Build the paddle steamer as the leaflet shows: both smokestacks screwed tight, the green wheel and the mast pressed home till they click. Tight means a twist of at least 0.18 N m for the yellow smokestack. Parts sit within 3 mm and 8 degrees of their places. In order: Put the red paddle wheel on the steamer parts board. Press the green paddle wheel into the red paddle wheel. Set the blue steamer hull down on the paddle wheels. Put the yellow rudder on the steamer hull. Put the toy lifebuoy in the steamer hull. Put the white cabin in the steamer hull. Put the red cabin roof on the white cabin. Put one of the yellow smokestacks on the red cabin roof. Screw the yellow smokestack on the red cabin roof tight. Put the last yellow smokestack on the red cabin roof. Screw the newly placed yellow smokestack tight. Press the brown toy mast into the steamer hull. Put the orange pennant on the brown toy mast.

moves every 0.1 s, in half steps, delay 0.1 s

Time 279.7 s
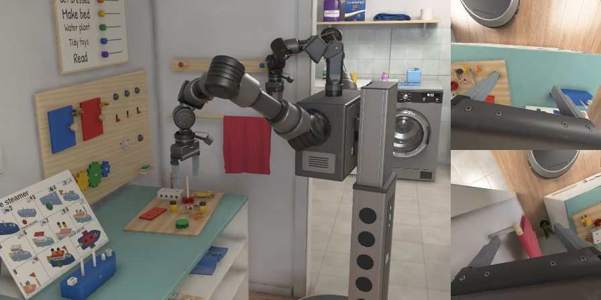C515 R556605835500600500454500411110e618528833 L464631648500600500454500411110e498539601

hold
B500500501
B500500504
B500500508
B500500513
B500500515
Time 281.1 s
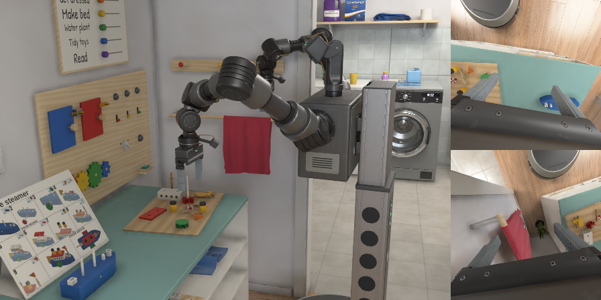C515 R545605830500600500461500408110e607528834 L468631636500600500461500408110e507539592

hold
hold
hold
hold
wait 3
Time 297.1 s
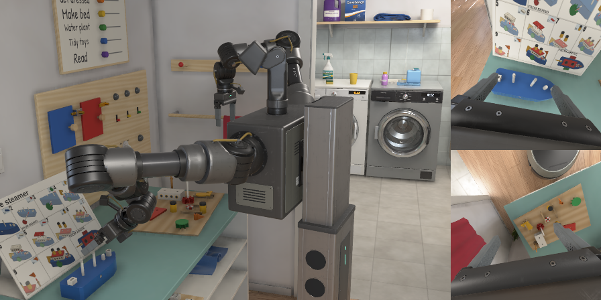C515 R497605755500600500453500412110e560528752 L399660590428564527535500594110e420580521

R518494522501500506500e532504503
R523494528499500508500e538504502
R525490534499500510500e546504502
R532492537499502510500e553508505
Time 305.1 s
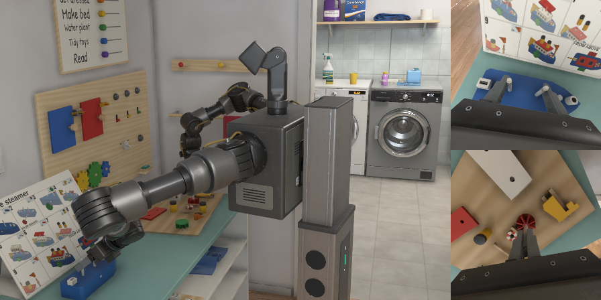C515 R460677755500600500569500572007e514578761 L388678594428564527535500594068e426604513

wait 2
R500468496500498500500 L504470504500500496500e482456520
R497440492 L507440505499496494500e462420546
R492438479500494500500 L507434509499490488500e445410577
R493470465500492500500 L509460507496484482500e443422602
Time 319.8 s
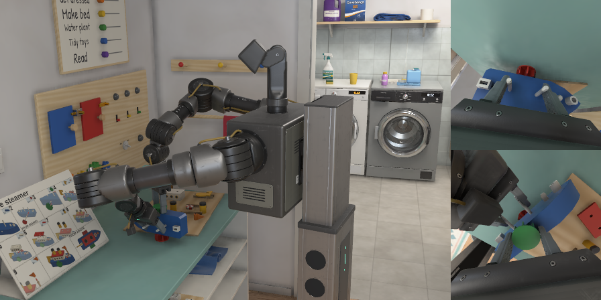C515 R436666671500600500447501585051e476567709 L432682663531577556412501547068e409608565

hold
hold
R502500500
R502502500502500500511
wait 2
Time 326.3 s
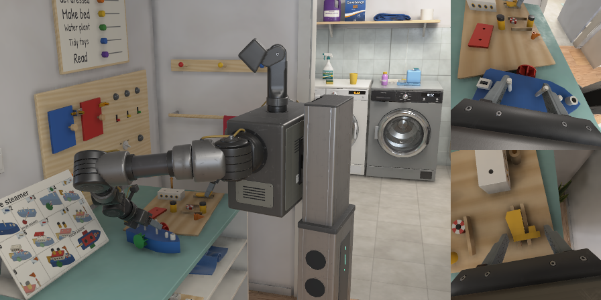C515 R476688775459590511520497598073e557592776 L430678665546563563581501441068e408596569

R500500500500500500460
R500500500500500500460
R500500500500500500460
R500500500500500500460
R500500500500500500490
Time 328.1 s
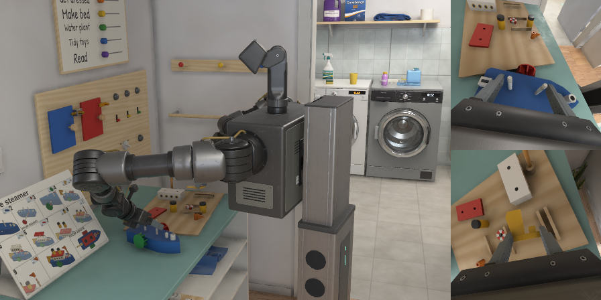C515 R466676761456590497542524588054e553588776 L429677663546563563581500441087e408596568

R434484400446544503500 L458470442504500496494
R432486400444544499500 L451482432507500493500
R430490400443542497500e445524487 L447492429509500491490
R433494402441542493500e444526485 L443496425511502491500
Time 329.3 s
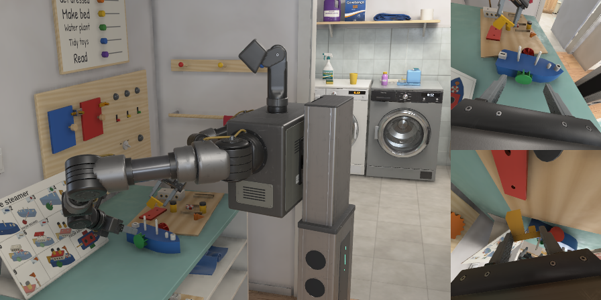C515 R427671704447564445584548475054e522607765 L412671640551553568580500440077e410594547

R435496404441526473500
R433494404441526471500
R437496409445524471500
R454516434458516480500
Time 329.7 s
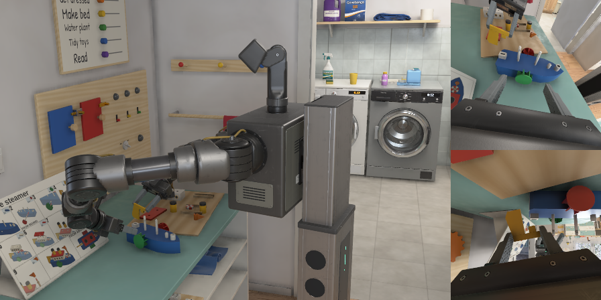C515 R414670685447550432583516447054e510618754 L412671640551554568580500440077e410594547

R474534462475510488500
R491532487
hold
R500502500500500500500
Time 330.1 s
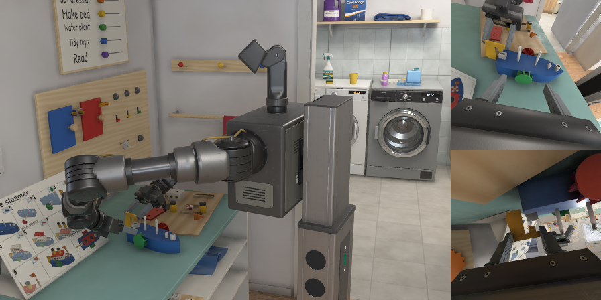C515 R409675678446543427581501441054e505628746 L412671640551553568580500440077e410594547

hold
hold
hold
hold
R504500498
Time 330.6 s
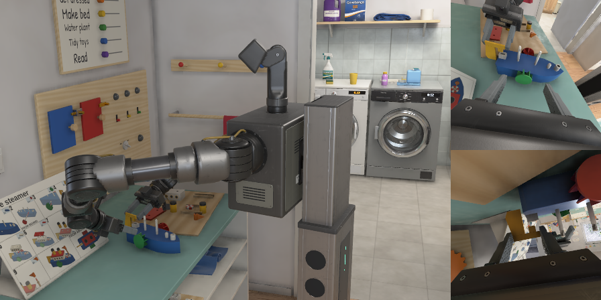C515 R409675678446543427581501441054e505628746 L412671640551553568580500440077e410594548

R508502497
R508506497498500498500
R504508500
R502510500
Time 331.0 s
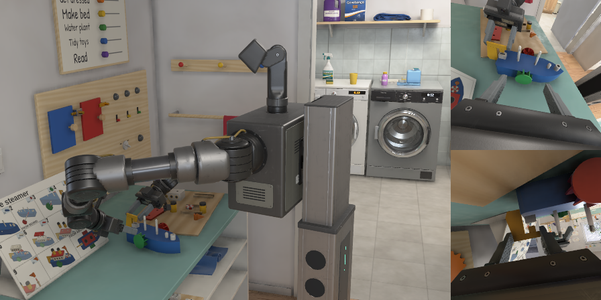C515 R410676677446543427580500441054e506628746 L412671640551553568580500440077e410594548

R500512498
R500514498
R500512500
R502514502
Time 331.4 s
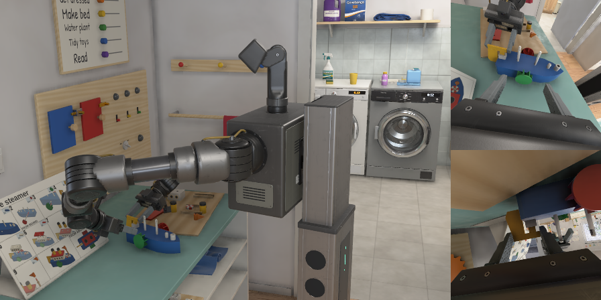C515 R410678677447542427581500441054e506629745 L412671640551553568580500440077e410594548

R500512500e498500498
R500514500e498500498
R500510500
hold
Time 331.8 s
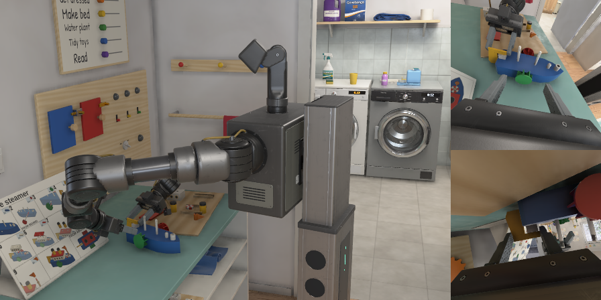C515 R410680677446543427581500441054e506630745 L412671640551553568580500440077e410594547

R502506500
hold
R502506500502500500500
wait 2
R500500500500500500500
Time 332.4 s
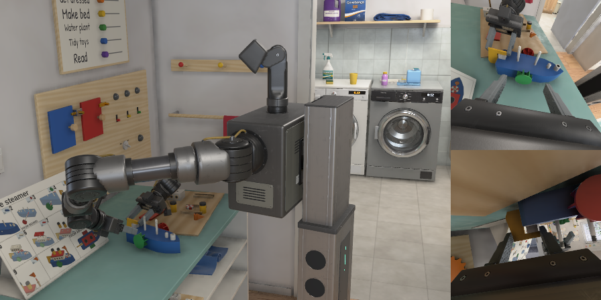C515 R410680677446542427580500441054e506630745 L412671640551553568580500440077e410594547

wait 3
R500502500500500500511
R500504500
R502506500502500498500
hold
hold
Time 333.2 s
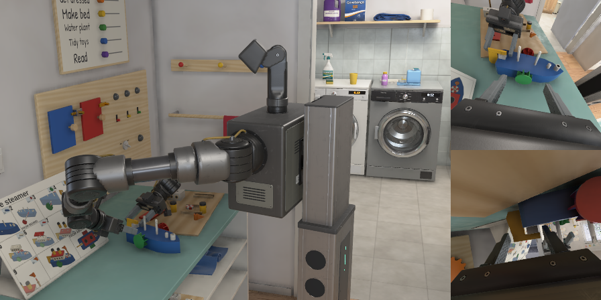C515 R410681677446542427581500441065e506631744 L412671640551553568580500440077e410594547

hold
R521484526
R541468556502500500497
R558460583514498495500
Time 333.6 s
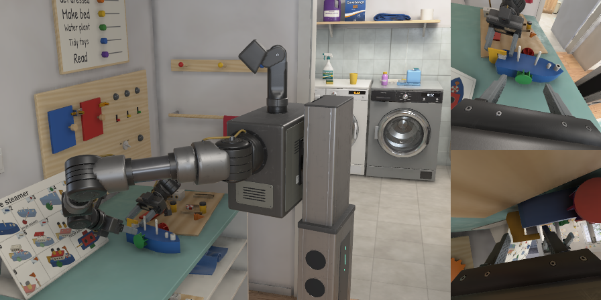C515 R411681678447543427581500441065e507630746 L412671640551553568580500440077e410594547

R567464588527494487500
R569470592542490480495
R576478599554488475489e517384549
R580486605560486472500e507380535
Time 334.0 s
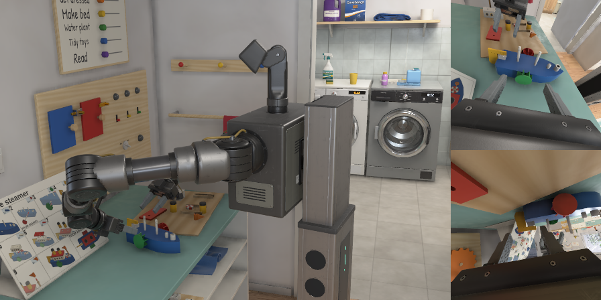C515 R423674695451557434582504443057e515618758 L412671641551553568580500440077e410594547

R582496609561486470497e498390520
R580506609559484468500e486408505
R578510609557484469500e484422499
R576516603553484467500e477434492
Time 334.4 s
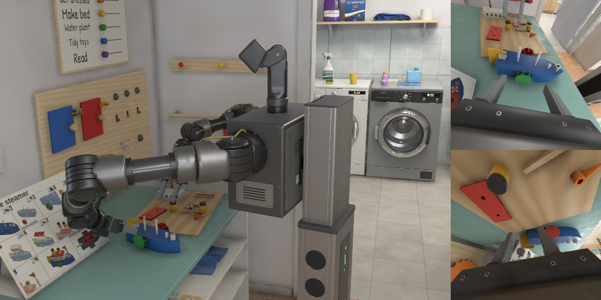C515 R438673715469586458588509453048e516598763 L412671640551553568580500440077e410594548

R574520600551484467500
R569522594549484467500
R565524588545484470497 L500500500
R542516558530490479500
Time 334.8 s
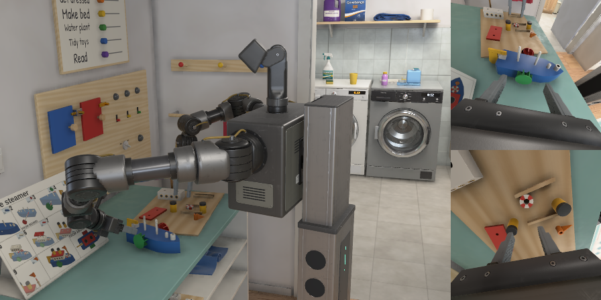C515 R452676734491599487594504465048e513588762 L412671640551553568580500440077e410594548

hold
R505502506
R502500500
hold
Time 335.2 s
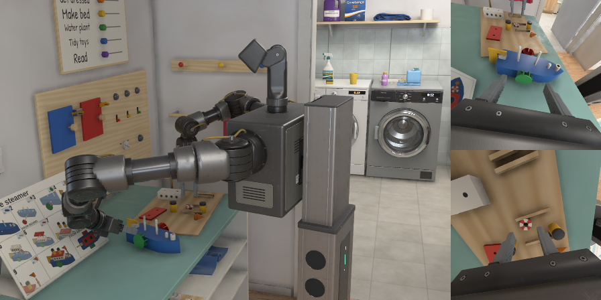C515 R457678741500600500595500469045e510586760 L412671640551553568580500440077e410594548

hold
hold
R498524500
R498546498500498502500
R500564498
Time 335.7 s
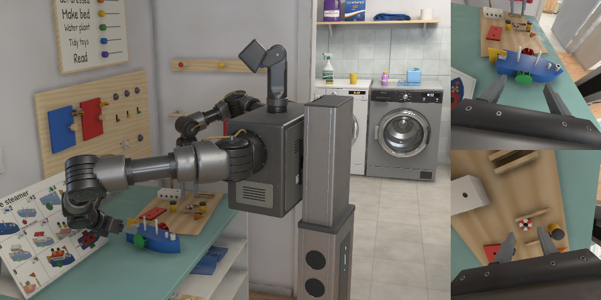C515 R457678741500600500595500469045e510587760 L412671640551553568580500440077e410594548

R498558500
R500546500
R500530498
R500516498
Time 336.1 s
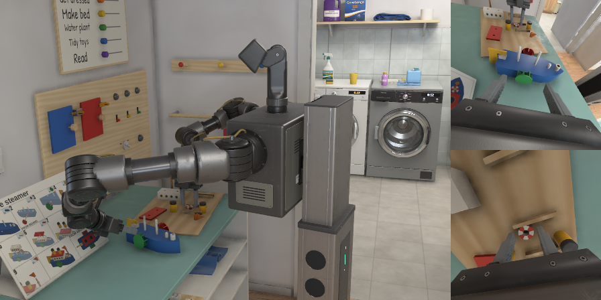C515 R457691741500600500595500470045e509594759 L412671640551553568580500440077e410594548

R500506500
hold
R500498500500500500460
R500498500500500500460
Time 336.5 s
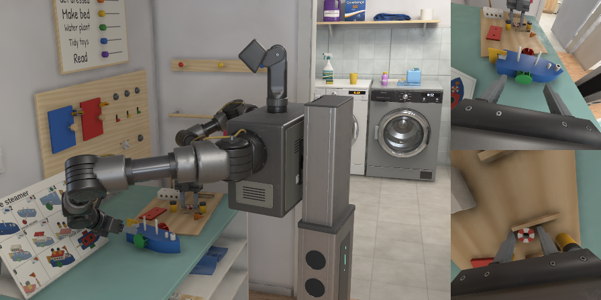C515 R457693741500600500595500470045e508596758 L412671640551553568580500440077e410594548

R500500500500500500460
R500500500500500500463
hold
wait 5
R500464496
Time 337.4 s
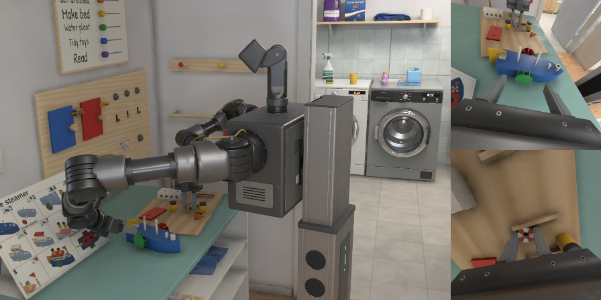C515 R457692741500600500595500470030e508595758 L412671640551553568580500440077e410594548

R499430486500496500500e500448504
R494412458500486500500
R489420427500476500500e472434477
R487432403500470498500e458438464
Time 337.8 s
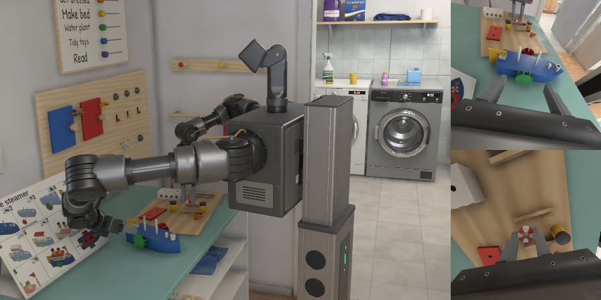C515 R457682738499600500596501473030e508588759 L412671641551553568580500440077e410594548

R484440395500470498500e452444454
R483450387500468498500e447454447
R483460385500468500500e444452437
R483472381500466500500e441458429
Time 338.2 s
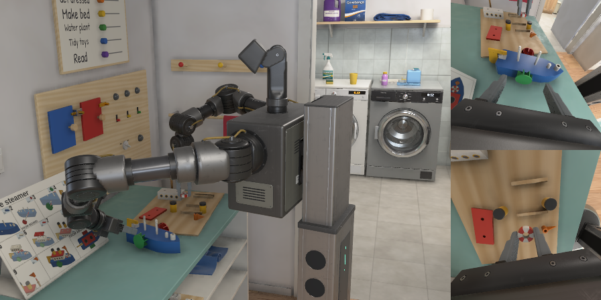C515 R454670718500600501600500493030e500577750 L412671640551553568580500440077e410594547

R481482379500466500500e441474425
R482494377500466498500e440490421
R483498379498468500500e442498415
R480500377498468500500
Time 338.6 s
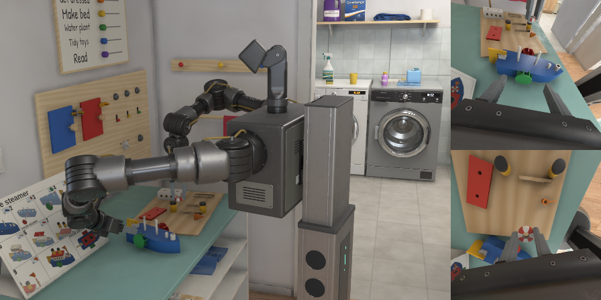C515 R450666695500600501599500516030e488572736 L412671640551553568580500440077e410594547

R481500379500468500500
R483502379500468500500
R483502379500468500500
R483516385500468500500
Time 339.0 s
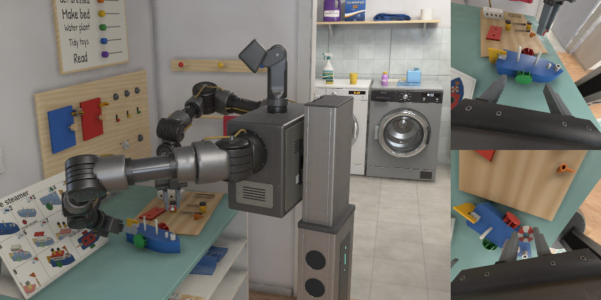C515 R447666672500600501593500537030e478572718 L412671640551553568580500440077e410594548

R487532399500470500500
R490550433498480502500
R495556466498488502500
R497540492
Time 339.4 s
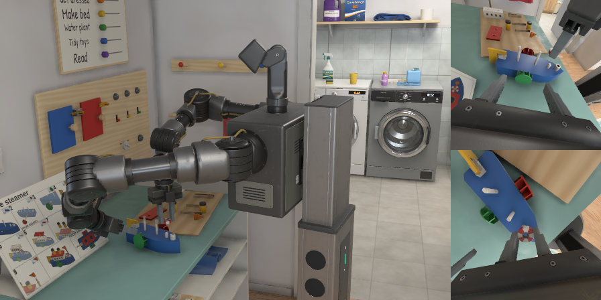C515 R444672652500600501584499554030e472577700 L412671640551553568580500440077e410594548

hold
hold
hold
R502502502
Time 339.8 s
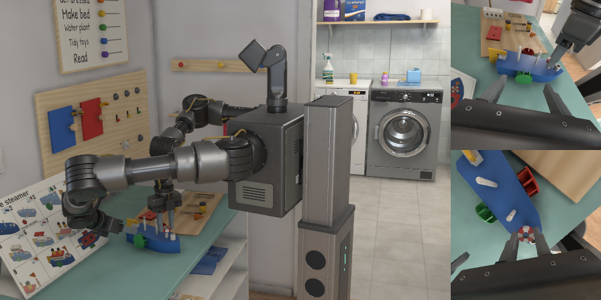C515 R444677651500600500583500556030e471581699 L412671640551553568580500440077e410594548

R500508502
R500512500
R500512500
R502512500
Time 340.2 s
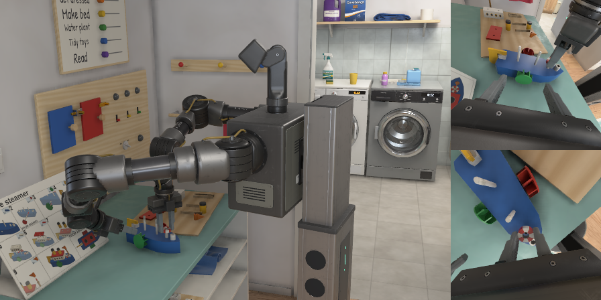C515 R444678651500600500583500556030e471581699 L412671640551553568580500440077e410594548

R502512500
R500512500
R500512500
R500514500
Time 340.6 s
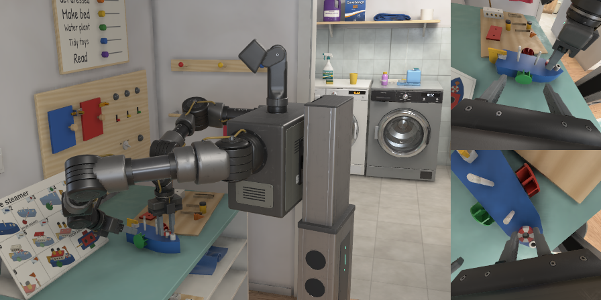C515 R444681651500600500583500556030e471583698 L412671640551553568580500440077e410594548

R500514500
R500512502
R500512502
R500510500
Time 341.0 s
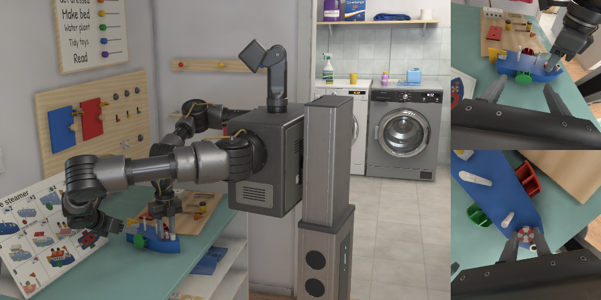C515 R444683651500600500583500556030e470585698 L412671640551553568580500440077e410594548

hold
R500500500
hold
hold
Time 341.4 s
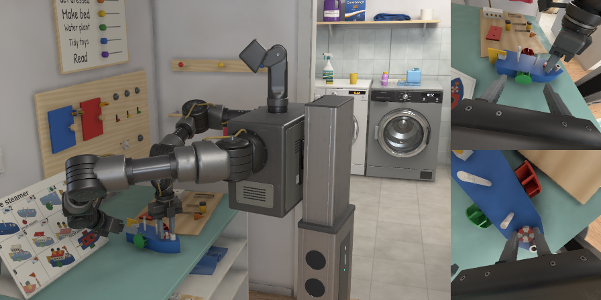C515 R444683651499600500583500556030e470586698 L412671640551553568580500440077e410594548

hold
hold
hold
R500500500500500500512
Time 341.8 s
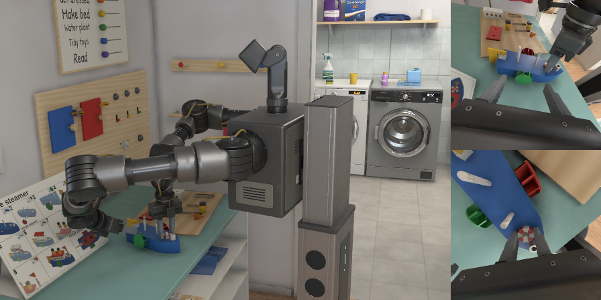C515 R444683651499600500583500556030e470586698 L412671640551553568580500440077e410594548

hold
hold
hold
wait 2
R502464500
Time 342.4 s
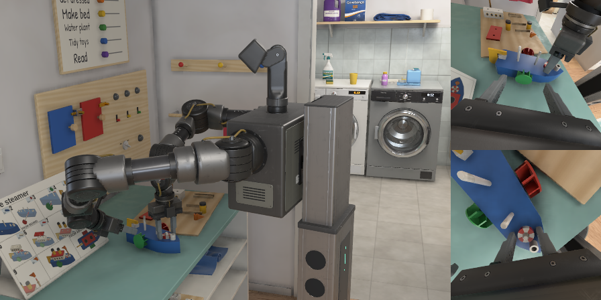C515 R444684651500600500583500556042e470586698 L412671640551553568580500440077e410594548

R500428504500500500503
R500406522500496500500
R500414544500492500506
R499440576500486500500
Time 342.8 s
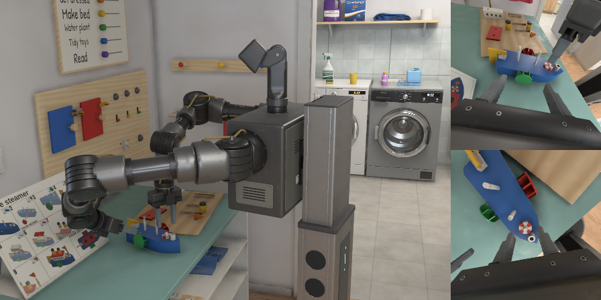C515 R444671653499600500582500557048e472578700 L412671640551553568580500440077e410594548

R497470601500482498504
R497490617500480498500
R499498619500480498505e536482581
R499500619500480500500
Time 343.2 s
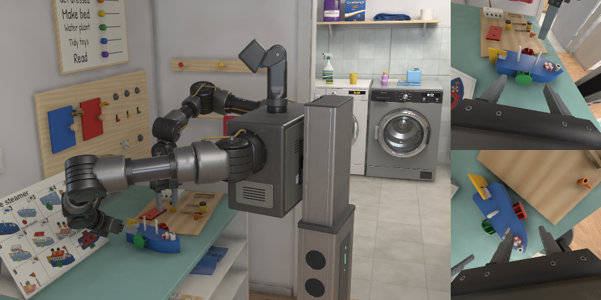C515 R443665670500600500576500565052e477571715 L412671640551553568580500440077e410594548

R499500619500480500504
R497500619500480500500
R499500619500482500504
R499500619500482500500
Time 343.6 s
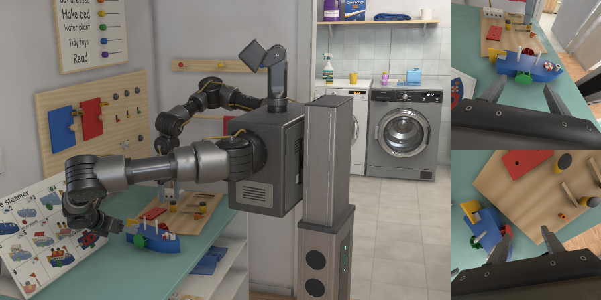C515 R443665695500600500566500576065e484569729 L412671640551553568580500440077e410594548

R497500619500482500503
R497500619502480500500e536492543
R497500619502480500500e534492537
R499504615500480500500e529496531
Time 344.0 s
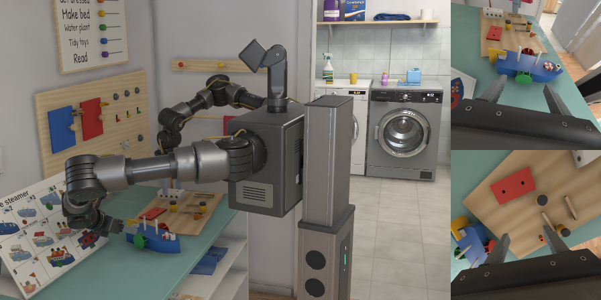C515 R442665718500600500555500583068e492568740 L412671640551553568580500440077e410594548

R500508608500482500504e523512530
R498512605500482500500e521526530
R498516603502484500500e517532527
R499520600502484500500e512532521
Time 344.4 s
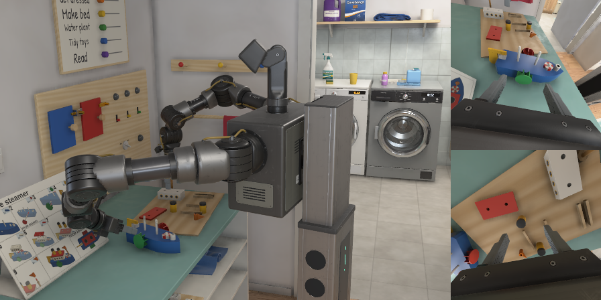C515 R442666739500600499545500589072e497569746 L412671640551553568580500440077e410594547

R499522597502484500500e507536515
R499524593500484502500e503542512
R499526593500484500500e494546503
R499526593500484500500e488548497
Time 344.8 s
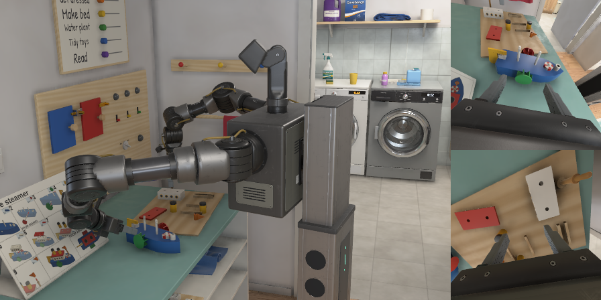C515 R442670756500600500536500593072e499577749 L412671640551553568580500440077e410594548

R498524587502484500500e479550486
R499516556
R498506524
hold
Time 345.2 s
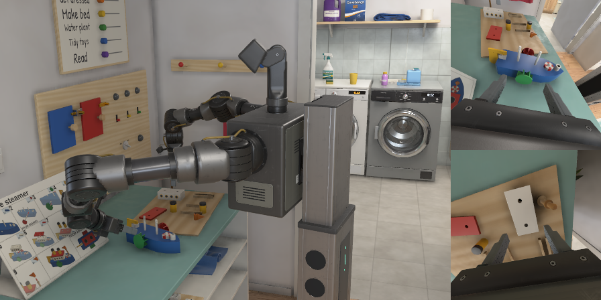C515 R441675772501600500527500596072e496585747 L412671641551553568580500440077e410594548

hold
hold
R500522500
R498546500
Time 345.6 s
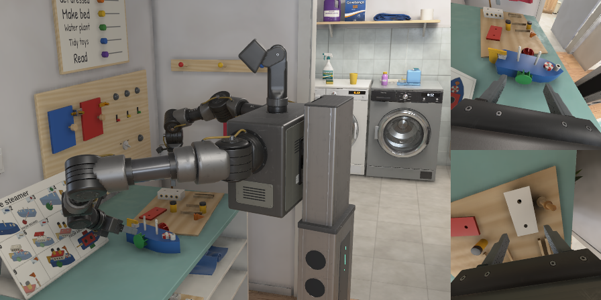C515 R441675772500600500527500596072e495586747 L412671640551553568580500440077e410594548

R500562500500498500500
R498558500
R498546500
R498530498
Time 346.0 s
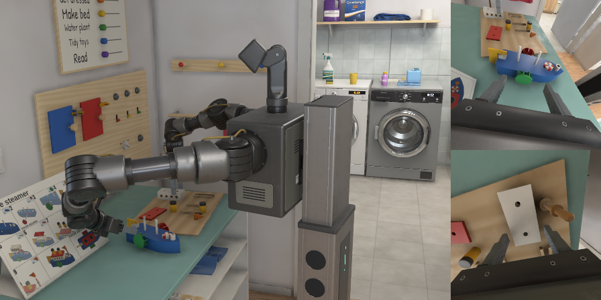C515 R441686772501600500526500597072e494593745 L412671640551553568580500440077e410594548

R500514500
R500504500500500502500
hold
R500500502500500500460
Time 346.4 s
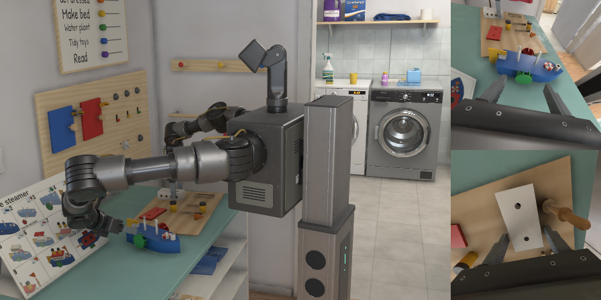C515 R441689772500600500526500597072e493596744 L412671640551553568580500440077e410594548

R500500500500500500460
R500500500500500500460
R500500500500500500460
R500498500500500500490
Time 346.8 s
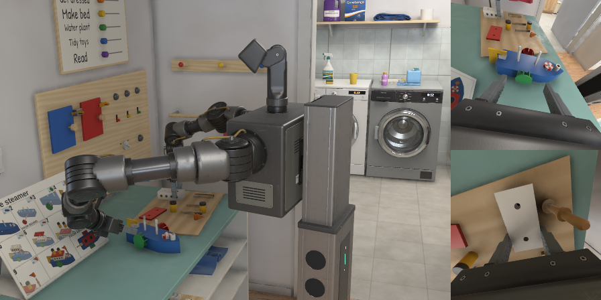C515 R441689772500600500526500597055e493596745 L412671640551553568580500440077e410594548

R500500500500500500490
R500498500500500500490
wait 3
R500500500
hold
hold
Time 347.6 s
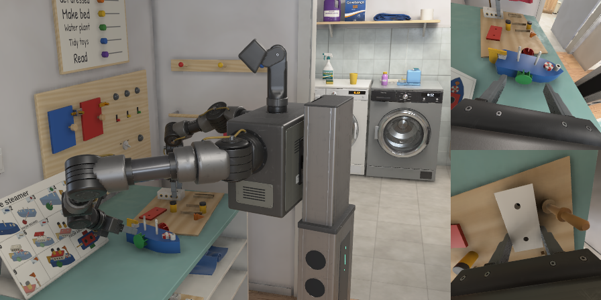C515 R441689772500600500526500597055e493596744 L412671640551553568580500440077e410594548

R500464500
R499432494
R497418466500504500500
R497438430498506500500
